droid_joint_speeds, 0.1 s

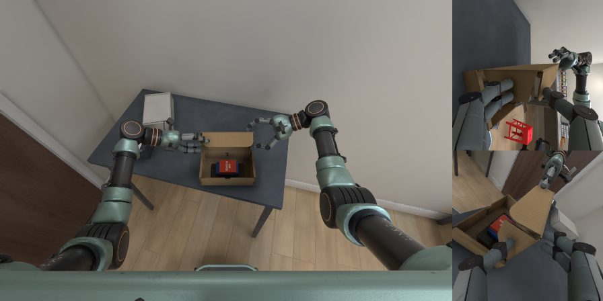R joints 34 7 59 66 -95 -44, 590 -100 943, -1 86 -50, 71 36 61, 42, tips 0 -30 145, 12 30 146, -12 29 146. L joints 19 8 81 70 -86 88, 556 90 947, 16 -88 -45, -18 -48 86, 47, tips 0 32 146, 12 -31 146, -12 -31 146. Torso joints 772. Base. Head 0 55. Camera 126 1 1523, 57 0 -82, 0 -100 0

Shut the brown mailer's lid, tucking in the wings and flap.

[-0.17, 0.01, 0.15, 0.04, 0.01, -0.52, 0.66, 0.000, 0.000, 0.000, 0.000, 0.000, 0.000, 0.000, 0.000, 0.000, -0.10, 0.00, 0.11, -0.11, -0.12, -0.51, 0.63, 0.000, 0.000, 0.000, 0.000, 0.000, 0.000, 0.000, 0.000, 0.000, 0.000, 0.000, 0.000, 0.00, 0.00, 0.00]
